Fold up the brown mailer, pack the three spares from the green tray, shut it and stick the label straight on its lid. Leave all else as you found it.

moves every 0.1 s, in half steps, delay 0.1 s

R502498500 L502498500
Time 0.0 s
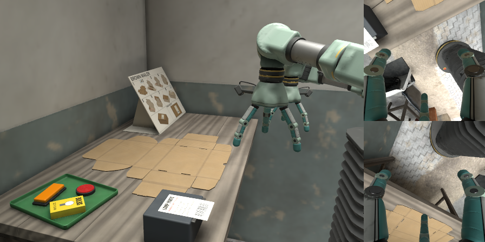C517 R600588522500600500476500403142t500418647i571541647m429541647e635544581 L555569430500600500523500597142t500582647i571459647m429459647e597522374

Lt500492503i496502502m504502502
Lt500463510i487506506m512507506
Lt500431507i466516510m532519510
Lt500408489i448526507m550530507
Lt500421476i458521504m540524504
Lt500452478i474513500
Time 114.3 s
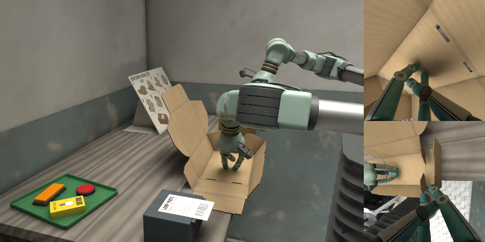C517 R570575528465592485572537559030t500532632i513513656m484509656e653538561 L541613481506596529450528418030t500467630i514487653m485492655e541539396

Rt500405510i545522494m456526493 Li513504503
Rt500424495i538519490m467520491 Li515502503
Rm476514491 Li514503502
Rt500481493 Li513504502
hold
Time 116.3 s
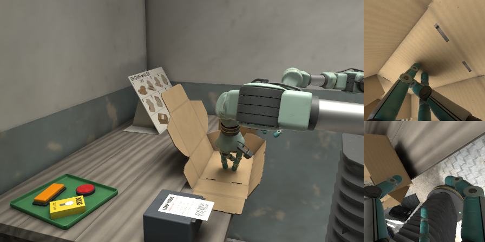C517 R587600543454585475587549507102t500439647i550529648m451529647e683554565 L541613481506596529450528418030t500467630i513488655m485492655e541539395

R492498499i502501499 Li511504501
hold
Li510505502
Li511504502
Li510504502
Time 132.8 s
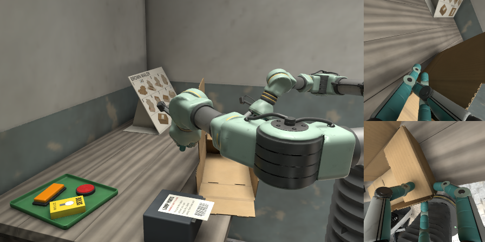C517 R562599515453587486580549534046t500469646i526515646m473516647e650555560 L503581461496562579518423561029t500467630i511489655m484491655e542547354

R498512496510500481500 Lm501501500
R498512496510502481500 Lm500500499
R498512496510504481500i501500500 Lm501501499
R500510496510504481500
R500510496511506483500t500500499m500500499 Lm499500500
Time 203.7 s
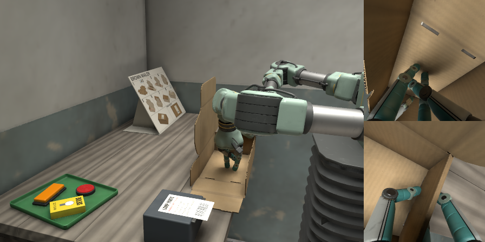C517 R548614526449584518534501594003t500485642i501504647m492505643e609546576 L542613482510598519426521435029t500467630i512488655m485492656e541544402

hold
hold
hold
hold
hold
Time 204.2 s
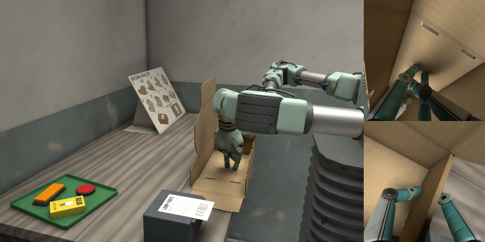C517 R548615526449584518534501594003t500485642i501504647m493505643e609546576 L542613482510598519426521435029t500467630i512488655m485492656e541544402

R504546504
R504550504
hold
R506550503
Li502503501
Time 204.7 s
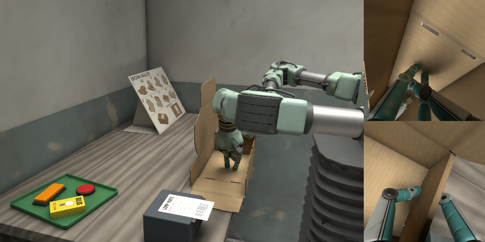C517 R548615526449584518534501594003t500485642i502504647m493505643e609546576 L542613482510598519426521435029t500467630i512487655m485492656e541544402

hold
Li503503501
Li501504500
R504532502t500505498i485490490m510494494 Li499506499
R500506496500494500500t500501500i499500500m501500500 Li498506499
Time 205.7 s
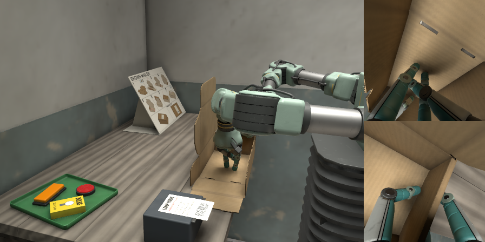C517 R548614525450585516532500595012t500482642i504509648m489509644e609545575 L541613483511598519427521435030t500467630i514488656m485492656e541544402

R501488492i523508497m486504502
R501490494t500497503i522506497m487504502
R502486496t500501502i513503499m490503502 Li502503500
R502486496i500499501m493501501
Ri494498502m500500501 Li501503500
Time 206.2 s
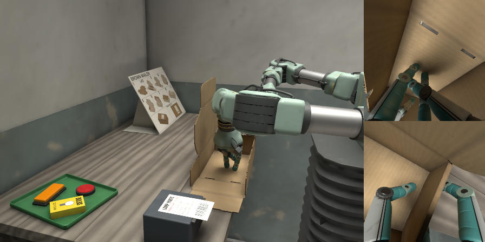C517 R548611524450585516531500595045t500472646i530516644m473515646e609543575 L541613483511598519427521435030t500467630i514487655m485492656e541544402

Rm504498500 Li501504500
R500498500m506498500 Li500504500
Ri497498500m505498499
Ri497498500m504498499
Ri497498500m503498499 Li501503500
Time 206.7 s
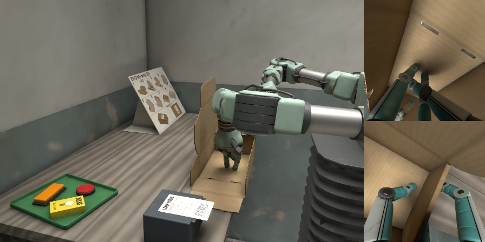C517 R548609524450585516531500595040t500473646i525515646m475515647e609542575 L542613483511598519426521435029t500467630i513488655m485492656e541544402

Ri498498500m503498499
R498500498i498498500
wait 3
R498480496 L500502498i500503500
R500462496i500498499m502498499 L500486498
R500442496 L500470498
R506434498i500498499 L500452494
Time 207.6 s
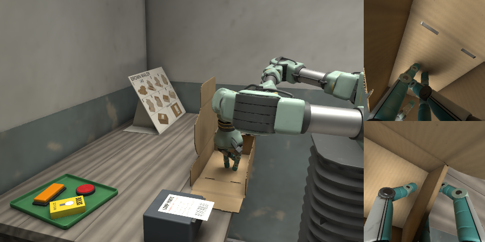C517 R547608524450585516531500595037t500473647i522514647m477514646e609541575 L541613483510598519426520435029t500467630i513488656m485492656e541543402

R518426504500500496500i501500500m499500500 L500438472506492501500i500499500
R531420511497500492500i501501501 L495434444510484499500i500498500
R539418515491502489500m498501501 L491432420516476497500i500497500
R543422512481504488500i501501500 L489432411518474495500
R546434502463510489500 L488432407519472492500i500499500
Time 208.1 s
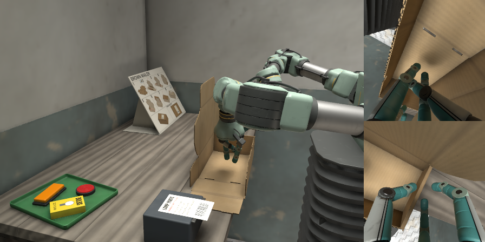C517 R551593526452587515531501595037t500473647i523513647m477513646e614532577 L540602476508597524431523431029t500467630i513489655m485492656e542538392

R550446494445514491500e576520544 L488432409519472492500
R551456488433518490500 L488432409517472493500
R553458486427520488500 L488432409517474491500
R553458484426520484500 L486432409517474491500
R549460484430520484500 L489436413517476489500
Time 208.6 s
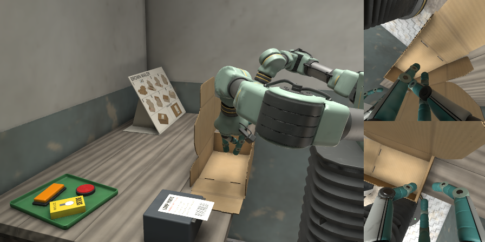C517 R561582524459590487541531586038t500473647i524513646m476514647e630535585 L537588458507592538447536423029t500467630i513488655m485492656e548536367

R535472489451514486500 L493454436513482493500
R520484494471508492500
L499490488
hold
L500498500
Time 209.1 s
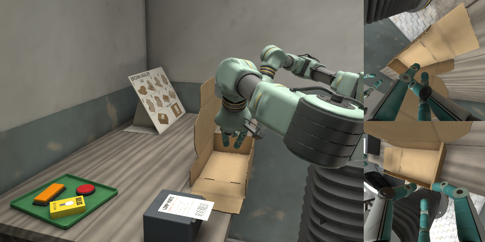C517 R567577521464585461552553567038t500473647i524513646m477514647e640541590 L536579447506588547458545421029t500467630i513488655m485492656e554537353

R502498498
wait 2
R504498498
R504498498 L502498498
hold
L502498498
hold
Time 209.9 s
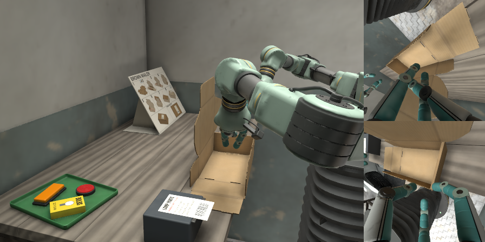C517 R568577521464585461551553567038t500473647i524513646m477514647e640541590 L535579447506588546458545421029t500467630i513488655m485492656e554537353

hold
Rt500503501i499500501m501500501
Rt500516501i494498502m503498504
Rt500537497i497502508m501499508
Rt500552486i491499508m505496507
Rt500545482i492499506m507495504
Rt500527485m507496501
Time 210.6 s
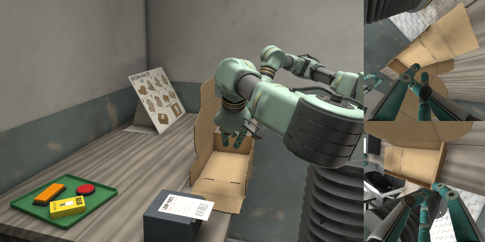C517 R568577521464585461551553567028t500515642i520515655m478512655e640541590 L535579447506588546458545421029t500467630i513488655m485492656e554537353

Ri495498500
Rt500504497i497499499m504498500
Rm502498500
R484510481502498498500 L479500494502500498500
R452534450505496494500m501499500 L441502485506498496500
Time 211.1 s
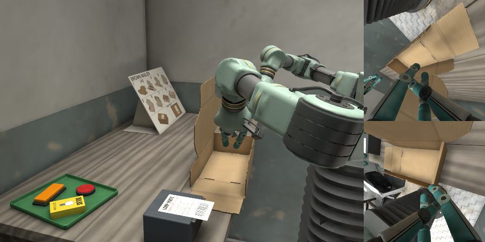C517 R568577521464585461551553567030t500534630i513512655m484508655e640541590 L535579447506588546458545421029t500467630i513488655m485492656e554537353

R423566422505496492500 L400508478509494489500
R412592411505496494500 L375514472513492485500
R416612413504498496500 L368516479515490483500
R427622420e393554443 L371512495515490485500
R444616434 L381518518515490487500
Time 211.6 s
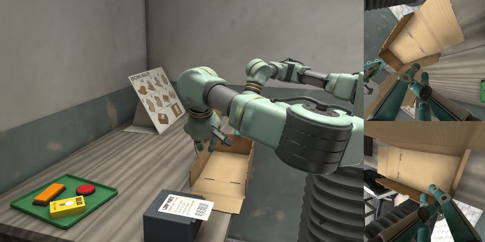C517 R553593506469588463552548571030t500534630i513512655m485508655e620545582 L514582443512584553466554423029t500467630i513488655m485492656e552541356

R464596457 L395534537513490487500
R482572477 L418562549511492487500
R495552492 L446588553509494489500
R500536498 L474608552507494493500
R502528500 L494618551504496498500
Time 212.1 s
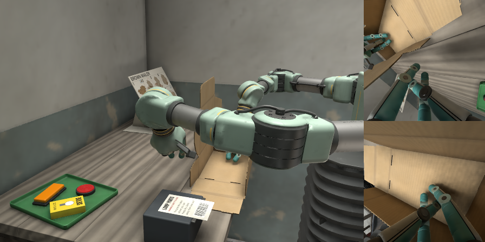C517 R546611499469588463552548571030t500534630i513512655m485508655e609555576 L496593451517578561475563426029t500467630i513488655m485492656e544548373

R504522500i499500500 L503600540
Ri499501500m500501500 L506564524
hold
Ri499505501m499504501 L500506502
Rm499506501
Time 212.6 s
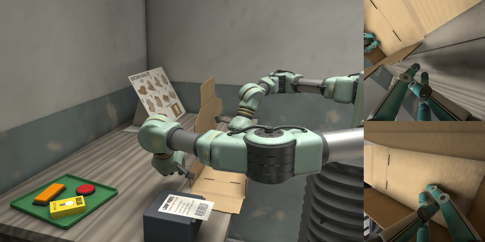C517 R546612500468587463552549571026t500534630i511507654m485504655e609556576 L496608457517577562477564427029t500467630i513488655m485492656e543558379

Ri500507501m499507501
Ri502509501m499508501
Ri501509501
Ri503511502m499509501 L500498498
Ri503512502m499509501
R502518496m499509501
Ri507514502m500509501
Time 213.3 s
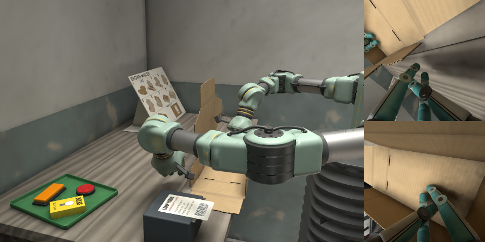C517 R546612500468587463551549571026t500534630i510508655m485506655e609556576 L495608457517577562477564427029t500467630i513488655m485492656e543559379

Ri509515502 L500498500
Ri505513501m500509501
Ri506513501m499509501
Ri506513501
R502524500i506514501
R502526500i507514501
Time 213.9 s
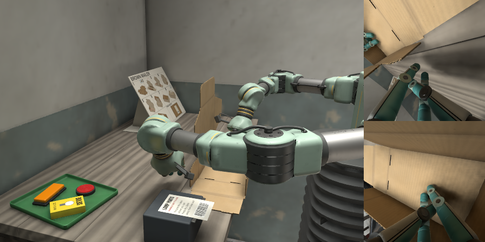C517 R546612499468587463551549571027t500534630i510510655m486507655e609556576 L495608457517577562477564427029t500467630i513488655m485492656e543559380

Ri507515501
Ri507515501
Ri508516500
hold
Rm498509502
Ri508516501
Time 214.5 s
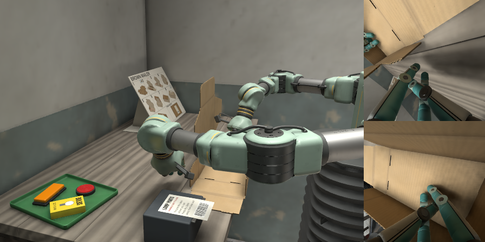C517 R546612499467587463551549571028t500534630i511510654m485507655e609556576 L495608457517577562477564427029t500467630i513488655m485492656e543559380

R502526500i511519502m497510502 L516500495
Ri505516502 L541502485498500500500
Ri511519502m497509501 L564504475496500500500
Rm498508501 L580504469494500502500
Ri505516502m498509501 L584504475
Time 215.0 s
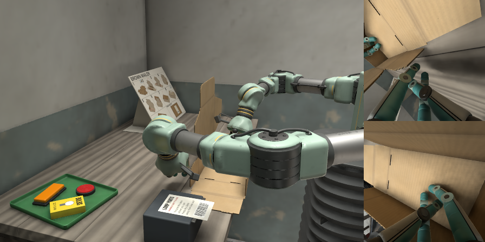C517 R546612499468587462551549571028t500534630i513512653m487507655e609556576 L500608455516578561476563426029t500467630i513488655m485492656e544559374

Ri504515502m494510502 L589502485
L589500503498500500500
Ri504515502 L586500521494500502500e512488471
Ri504516503m493511502 L578500542491500507500
Ri509518503 L569504556487498511500
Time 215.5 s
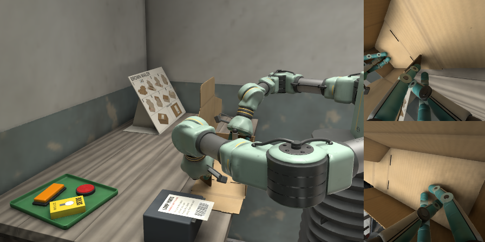C517 R546612499468587463551549571028t500534630i513512654m487507655e609556576 L517609453515579559476561424028t500467630i511488655m485492656e549558361

Ri507517502m493511502 L554502572486496519500i503499501
Ri507516502m492512502 L541502581482494526500i503498501
Rm491512502 L521500587483492532500i501499500
Ri508517501 L501500588484492529500t500499499i499500500
Ri509517501m490513502 L490498573490494523500m499498500
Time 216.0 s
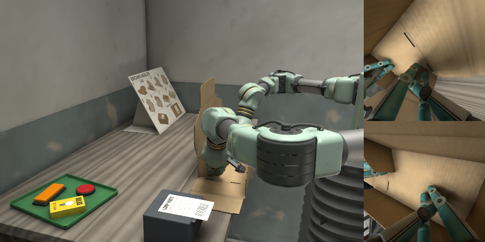C517 R546611499467587463551549571027t500534630i509511655m485508656e609556576 L528610466502586550471548418029t500467630i514487656m485494655e545553369

Ri508516502m493512501 L490496545
Ri510517502 L494498519499498506500m498497500
Ri508516502m492512501 Lm497497501
Ri510517502m494511501 Lm497497501
Ri511517502m493512501
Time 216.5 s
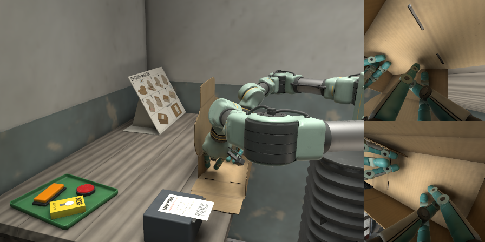C517 R546612499467587463551549571029t500534630i510511654m484508655e609556576 L526610476491588546468541415029t500466629i513488656m486493655e543550379

Rm492513502
Rm491514502
Ri512518503m496511502 Lm498499500
Ri513518503 L500500500
Rm497510502
Rm497510502 Lm498500501
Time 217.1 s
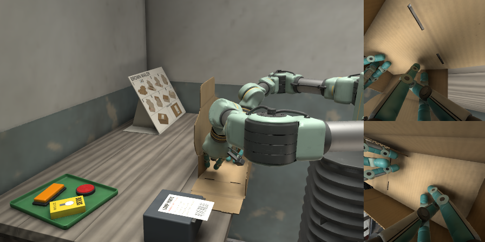C517 R546611499467587463551549571029t500534630i510511655m484509655e609556576 L526610476491588546468542415030t500466629i513488656m485491655e543550379

Rm492513503 Lm499501500
Rm493512503 Lm499501500
Ri514518502m495511502
Ri514518502m496510502 L500500498
Rm494511502 L507498483500500496500m499500501
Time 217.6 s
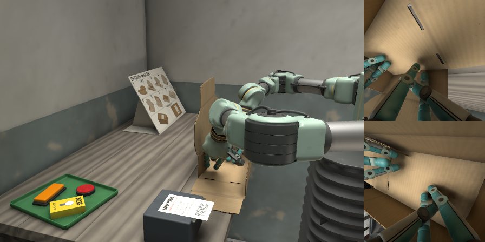C517 R546611499467587463551549571028t500534630i510511655m486508656e609556576 L526610476491588546468542415030t500466629i513488656m485492655e543550379

Ri515518502m494510501 L513494469500502494500
Ri515519502m492511502 L517476466m499500501
Ri516519502m494510501 L516454473500502496500m499501500
Rm493511501 L513438483m502502499
Ri517519502 L511430485500500498500m504503498
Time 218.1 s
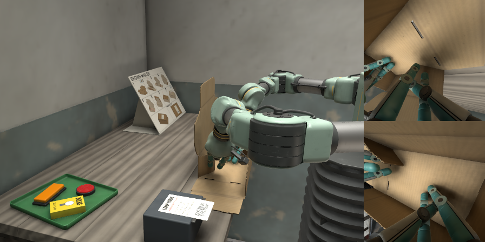C517 R546611499467587463551549571027t500534630i510511655m486508656e609556576 L529606470494588546469542415030t500466629i513488656m485493656e544549375

Rm492511501 L509428483m497498500
L506428475m495496501
Ri518520502 L511432467502500498500e515460467
Ri519520502m491511501 L526444456503502494500
Rm491511501 L555466439509504485500
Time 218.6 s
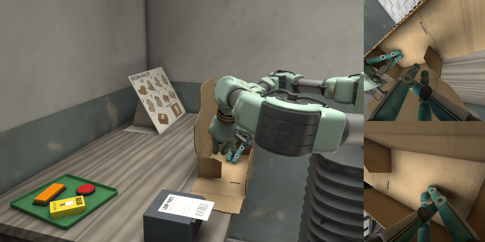C517 R546611499467587463551549571027t500534630i510511655m486508656e609556576 L531592466495588547469543415026t500466629i513488656m490495654e546541370

Ri520521502m490511501 L582488421514506477500
Rm490511500 L603504411518508472500
Ri520521501 L611512408518508470500
Ri521521501m489511500 L609532413518508472500
Ri520521501m489510500 L598556420516506475500
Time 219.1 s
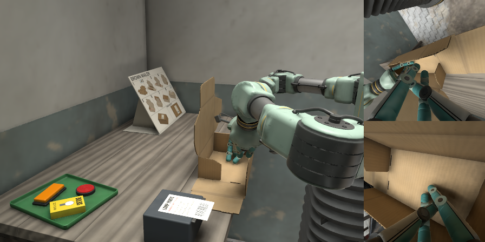C517 R546611499467587463551549571029t500534630i511511655m485510654e609556576 L549590450510583555473556421026t500466629i513488656m490495654e554544351

Ri520521501m492508501 L573588434512506479500
Ri519520501m493507502 L546608448507504485500
Ri518520501m494506502 L522588470e527536468
Ri517519500m494505503 L509550485e513520487
Ri516519500m494505503 Le504504496
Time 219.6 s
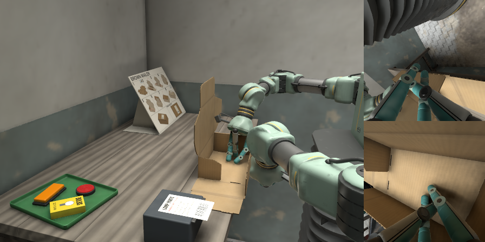C517 R546611499467587463551549571031t500534630i511511655m482511653e609556576 L561607438521577561478564426026t500466629i513488656m490495654e566557335

Ri515518500m495504503 L500502500500500500500
Ri516520500
Ri511517501m494506503
Ri510517502 L500498502
Ri509516503m490509503 L484500503
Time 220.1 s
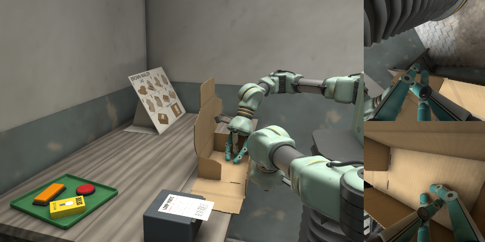C517 R546612499468587463551549571031t500534630i516513652m485507654e609556575 L561608438521577561478564427026t500466629i513488656m490495654e566557334

Ri509516504m493509503 L458502507496500500500
Ri508516504 L431504512494500502500
Rm494509502 L417506515
Rm493510502 L415504521496500502500
Rm495510501 L418502533e460494549
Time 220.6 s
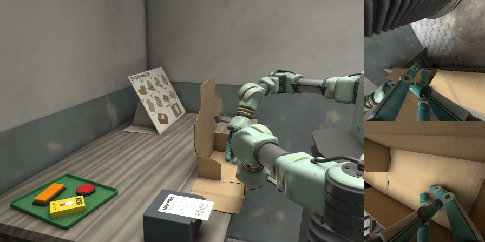C517 R546612499468587463551549571031t500534630i513513653m484506656e609556576 L551609439521578559478562425026t500466629i513488656m490495654e563557338

Ri510515504 L428500548496500500500m494497501
Rm494511501 L441500565492502499500m492497501
Rm496510501 L458500578488502499500m491496501
L475504586482502498500m490496501
Ri513516502m497509501 L493504589475504494500t500501501m494497501
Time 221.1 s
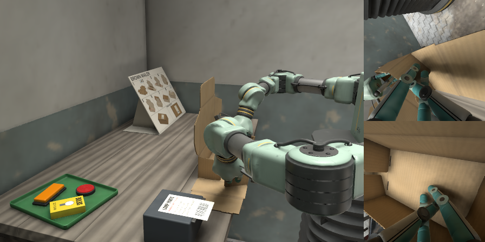C517 R546611499467587464551549571030t500534630i510512655m482508655e609556576 L538609450522581555477559422027t500466629i513488656m489495655e553556352

L513504589469506489500m496497501
Ri512515502m498509502 L533502582467508485500m501500499
Ri509513502m498509502 L550498574471508484500i499499500m501500499
Ri515517502m499509501 L549498554479506488500m496497501
Rm498510501 L535498531i499499499m494497502
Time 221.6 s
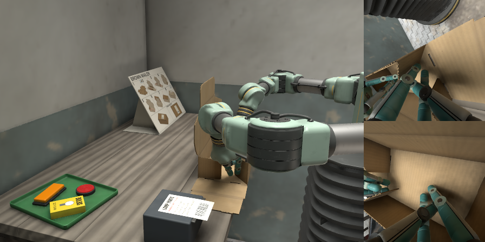C517 R546611499467587463551549571029t500534630i510511655m484507656e609556576 L543610467531588536477544413022t500467630i511489655m493497654e543551376

Ri515517502m496511501 Li499500499m494496502
Ri515517502m499510501 L504500500498500498500i500499499m495497501
Ri516517502 Li506496501m496497501
Li506497501m496498501
Rm499510501 Li507496502
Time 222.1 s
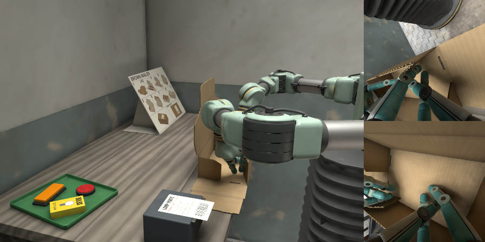C517 R546611499467587463551549571030t500534630i512512655m484508656e609556576 L546610469534588533478541412025t500467630i510489654m488494655e542550382

Ri514516502 Lm495497501
Ri515517502m500510501 L496498496502500502500i505497502m496498501
L481498490504498504500
Ri517518503 L470492482504498506500i502500501
Ri518519503m498512501 L468474483i500502500
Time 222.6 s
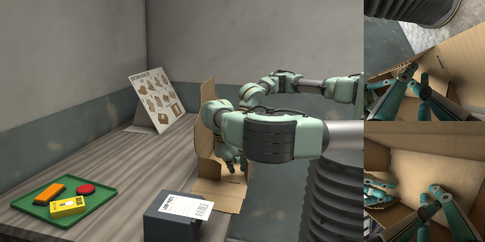C517 R546611499467587463551549571030t500534630i513512654m485507656e609556576 L545610468532588534478542412034t500467630i516485656m483491656e542550381

Ri517518503 L475454488i499502500
Ri513516502m497511501 L479440494i499502499
Ri514516502 L481434494
Rm498510501 L483432489i499500499
L485430485
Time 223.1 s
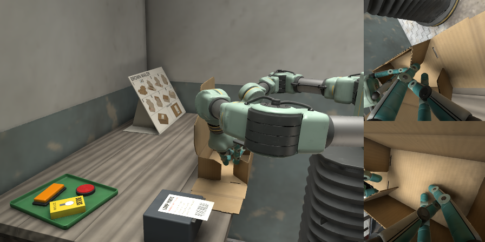C517 R546611499467587463551549571030t500534630i512512655m485508656e609556576 L539601466531589535477542412032t500467630i513488655m482490657e543546379

L484428481i499500500
L486438481
L491458487
L495480492
hold
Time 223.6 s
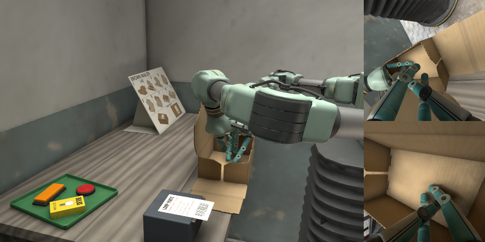C517 R546611499467587463551549571030t500534630i512512655m485508656e609556576 L537588463531588535477542412031t500467630i513488655m482490657e544538377

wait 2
Ri513516502m497510501
R502532500
Ri513515502e496510496 L500502500e498494500
Ri512515502m498509500e496506496 Le498488500
Re496500494 L498500500e498484500
